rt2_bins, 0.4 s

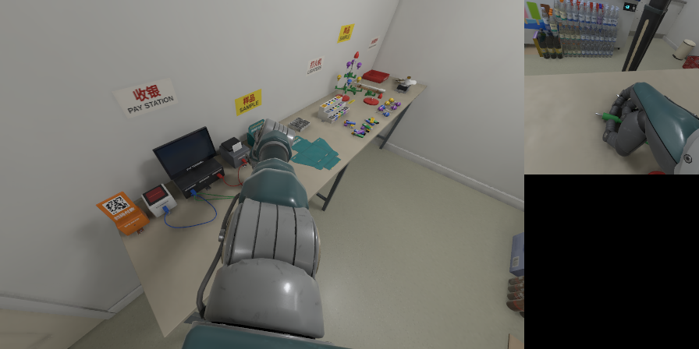R 47 -616 820, -39 -12 -91, -29 96 0, 0, tips 17 35 106, 19 56 108, 6 44 64, -10 41 57, -22 41 52. Base. Head -83 48. Camera 60 -86 1544, 8 -67 -74, -99 -12 0

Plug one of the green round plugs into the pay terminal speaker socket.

0 131 130 163 128 128 137 255 128 127 128 128 129 128 128 129 128 127 129 127 128 128 128 128 128 128 128 128
